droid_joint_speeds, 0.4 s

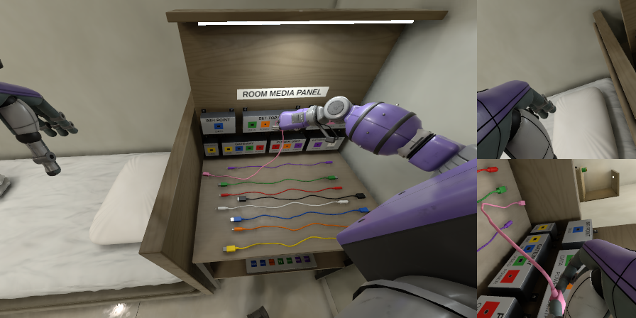R joints 29 72 -12 90 104 -37 -94, 537 -437 995, 66 -22 -72, 38 92 6, 5, tips 18 33 107, 18 59 109, 6 46 61, -10 44 55. L joints 98 45 -50 122 63 -107 61, 468 152 1187, 0 0 -100, -100 0 0, 96, tips 15 12 123, 21 -106 124, 4 -106 125, -13 -107 122. Torso joints 484. Base. Head -27 46. Camera 131 -36 1376, 62 -31 -72, -45 -89 0

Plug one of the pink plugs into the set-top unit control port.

[0.04, -0.02, -0.01, -0.03, 0.02, -0.06, -0.01, 1.00, 0.000, 0.000, 0.000, 0.000, 0.000, 0.000, 0.000, -0.002, 0.003, 0.000, -0.003, 0.002, 0.00, 0.00, 0.00, 0.00, 0.00, 0.00, 0.00, 0.00, 0.000, 0.000, 0.000, 0.000, 0.000, 0.000, 0.000, 0.000, 0.000, 0.000, 0.000, 0.000, 0.000, 0.000, 0.000, 0.000, 0.00, 0.00]
